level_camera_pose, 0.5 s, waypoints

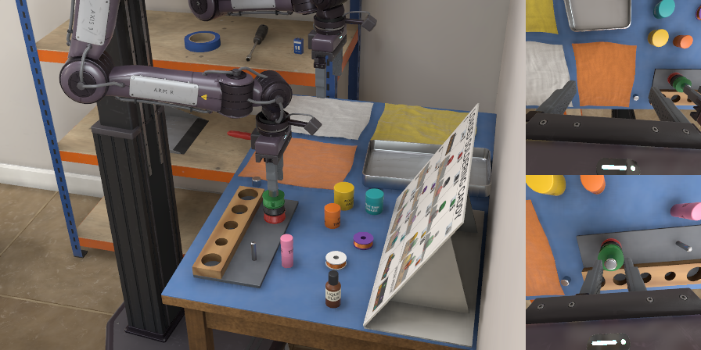R -10 861 1330, 0 100 0, -29 0 -96, 32. L 118 731 1530, 0 100 0, -37 0 -93, 110. Base. Camera 1755, -2 54 84, 100 4 0
R497715583500600500471500404032 L530683632500600500463500407110 B500500500

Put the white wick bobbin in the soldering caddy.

R512714565500600500471500404046
